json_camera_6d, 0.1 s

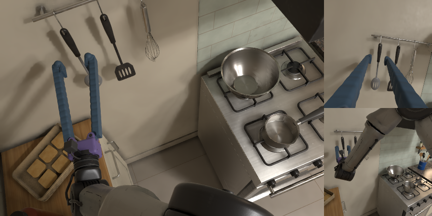R -272 -132 834, -24 -86 45, 97 -26 2, 70. Camera 2076, -10 -45 -89
{"arm": {"position": [-0.272, -0.132, 0.834], "rotation": [-0.098, -0.442, -0.892, 0.967, -0.256, 0.021], "gripper": 0.070}}

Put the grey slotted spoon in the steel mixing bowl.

{"arm": {"position": [-0.276, -0.131, 0.841], "rotation": [-0.070, -0.333, -0.940, 0.969, -0.248, 0.016], "gripper": 0.070}}
